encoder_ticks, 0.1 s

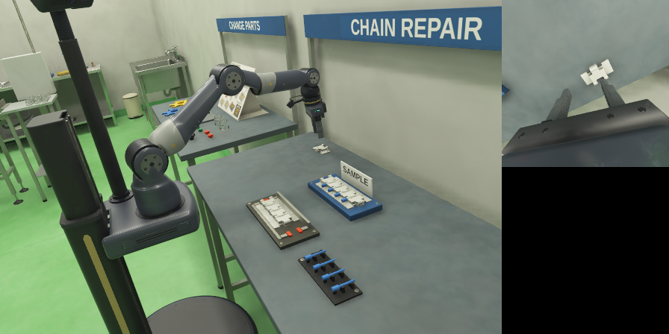R joints -10 66 31 -3 78 -155, 724 105 94, 9 -3 -100, 25 97 -1, 58. Torso joints 518. Base. Camera 58 -1118 614, 26 87 -41, 92 -35 -15
1937,2802,2397,2018,2936,284,58,518,0,0,2048

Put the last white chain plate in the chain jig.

1922,2876,2291,2025,2959,184,58,518,0,0,2048
